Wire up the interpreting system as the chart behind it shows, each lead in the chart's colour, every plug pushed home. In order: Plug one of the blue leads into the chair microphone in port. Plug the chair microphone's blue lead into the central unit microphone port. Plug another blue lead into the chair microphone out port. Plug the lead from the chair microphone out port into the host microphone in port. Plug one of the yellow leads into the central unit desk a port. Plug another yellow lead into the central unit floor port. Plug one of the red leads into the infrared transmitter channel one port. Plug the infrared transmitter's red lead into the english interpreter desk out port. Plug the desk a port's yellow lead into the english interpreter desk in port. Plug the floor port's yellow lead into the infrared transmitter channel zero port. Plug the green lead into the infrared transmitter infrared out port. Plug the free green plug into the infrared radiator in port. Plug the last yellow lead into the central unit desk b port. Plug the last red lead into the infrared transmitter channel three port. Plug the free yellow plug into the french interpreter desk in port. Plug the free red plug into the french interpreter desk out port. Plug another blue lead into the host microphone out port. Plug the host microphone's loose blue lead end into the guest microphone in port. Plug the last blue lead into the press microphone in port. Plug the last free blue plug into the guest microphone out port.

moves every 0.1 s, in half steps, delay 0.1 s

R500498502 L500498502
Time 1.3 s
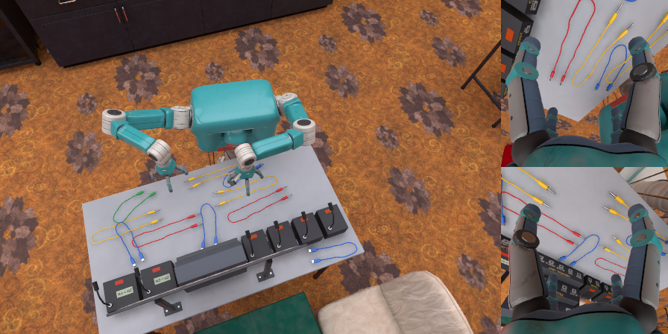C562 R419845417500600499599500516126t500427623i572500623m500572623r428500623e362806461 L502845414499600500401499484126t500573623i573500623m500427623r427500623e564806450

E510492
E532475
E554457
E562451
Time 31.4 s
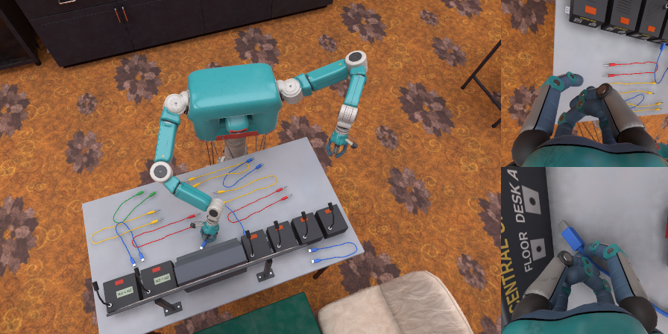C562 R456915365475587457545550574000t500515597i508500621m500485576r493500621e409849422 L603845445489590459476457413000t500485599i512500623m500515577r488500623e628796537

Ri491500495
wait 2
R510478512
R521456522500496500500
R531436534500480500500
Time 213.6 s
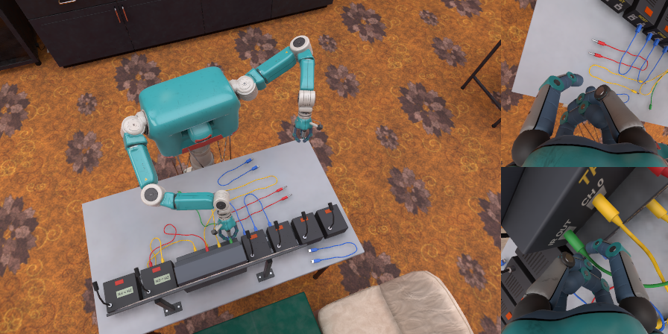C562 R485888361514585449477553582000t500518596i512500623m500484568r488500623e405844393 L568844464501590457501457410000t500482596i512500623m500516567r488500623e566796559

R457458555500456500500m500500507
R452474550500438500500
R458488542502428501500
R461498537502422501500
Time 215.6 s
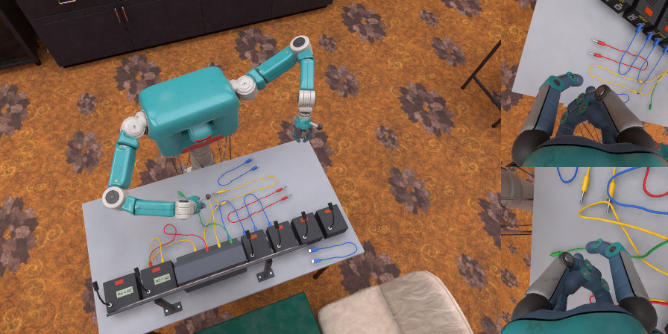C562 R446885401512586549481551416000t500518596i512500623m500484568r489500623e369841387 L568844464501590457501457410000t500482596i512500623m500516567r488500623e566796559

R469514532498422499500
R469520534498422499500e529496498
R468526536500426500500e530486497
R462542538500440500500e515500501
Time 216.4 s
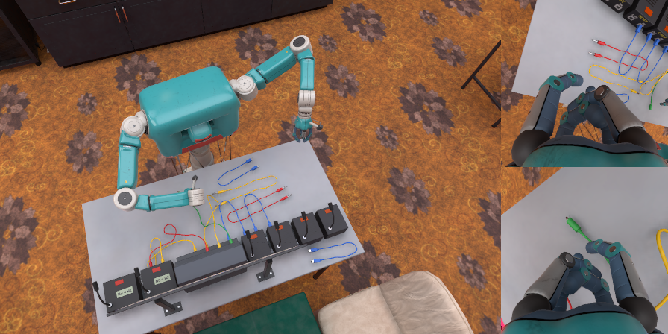C562 R431900415467586538556550435000t500518596i512500623m500484568r489500623e377844388 L568844464501590457501457410000t500482596i512500623m500516567r488500623e566795559

hold
hold
hold
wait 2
R489512508498494499500
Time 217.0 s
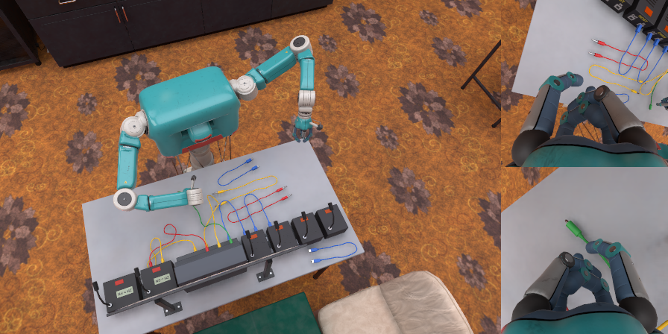C562 R430903417467586538556550434000t500518596i512500623m500484568r489500623e376846388 L568844464501590457501457410000t500482595i512500623m500516567r488500623e566795559

R479528517498486499500
R475538521500482500500
R478542518500484500500
R486538511500490500500
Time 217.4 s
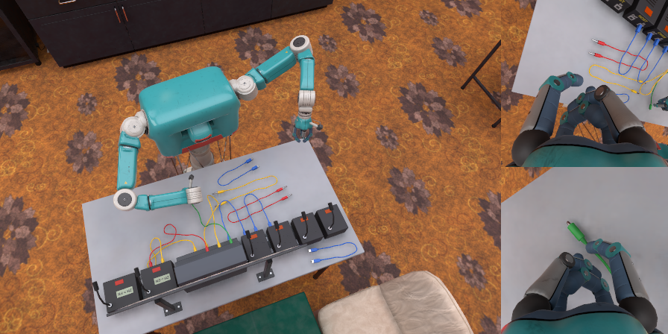C562 R426908419464587535562550439000t500518596i512500623m500484568r489500623e375849389 L568844464501590457500457410000t500482596i512500623m500516567r488500623e566795559

R493530506
R499516502
hold
hold
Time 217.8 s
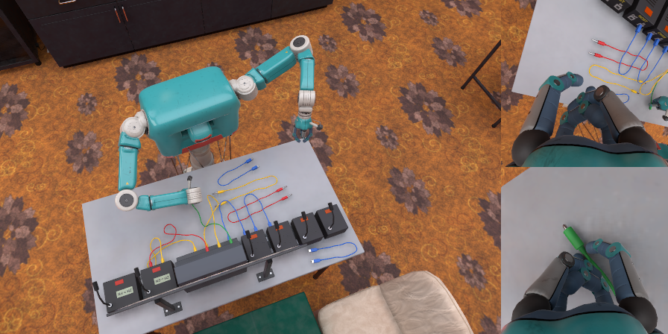C562 R424915421463587533564550442000t500518596i512500623m500484567r489500623e375852390 L568844464501590457501457410000t500482595i512500623m500516567r488500623e566795559

hold
R499500502
hold
R499500502
Ri500500501r499500501
hold
Ri500500502r499500502
Ri492500498r509500498
Ri486500492r514500492
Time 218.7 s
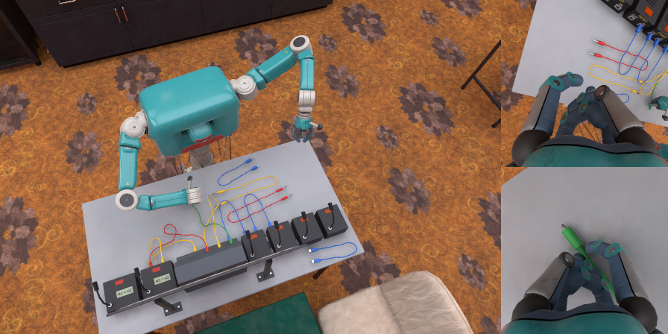C562 R424915421463587533564550442000t500518596i511500623m500484567r489500623e375852390 L568844464501590457501457410000t500482595i512500623m500516567r488500623e566795559

Ri488500492r512500492
Ri491500494r507501495
hold
Rr507501496
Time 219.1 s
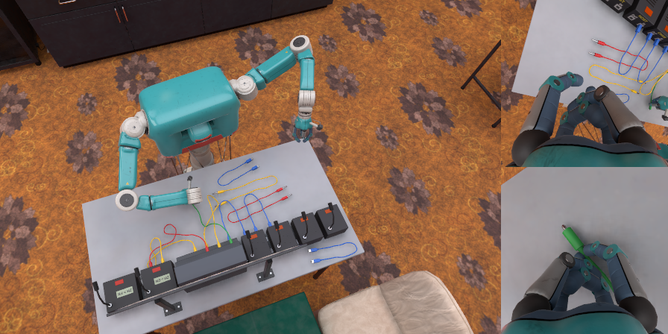C562 R424916421463587533564550442000t500518596i507500621m500484568r492500621e375852390 L568844464501590457501457410000t500482596i512500623m500516567r488500623e566795559

Ri492500496r507501496
Rr507501496
Rr507501497
Rr507501497
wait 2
R508476493
R517452482500504500500
R526434473497518501500
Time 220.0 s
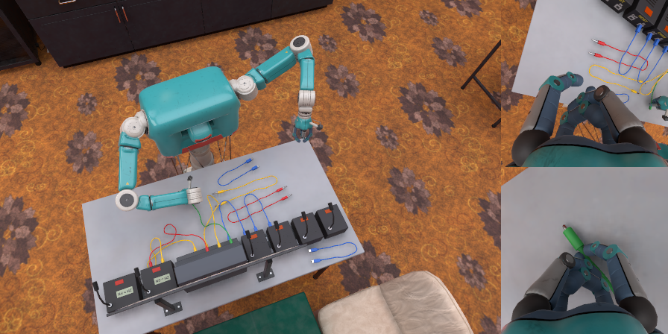C562 R425914420463587533564550442000t500518596i507500622m500484568r492500622e375852390 L568844464501590457500457410000t500482595i512500623m500516567r488500623e566796559

R532426469496536505500
R532432469497556507500
R529446472496568509500
R525458474498574510500
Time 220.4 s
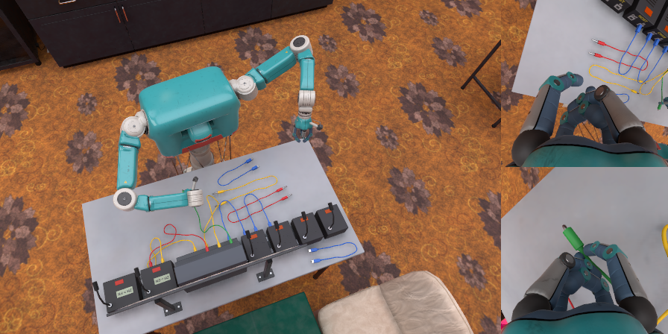C562 R432900414470587540546550427000t500518596i507500622m500484568r492500622e376844388 L568844464501590457501457410000t500482596i512500623m500516567r488500623e566795559

R525462474498574510500
R528464473499574511500
R530466474501574512500
R531470472503576512500
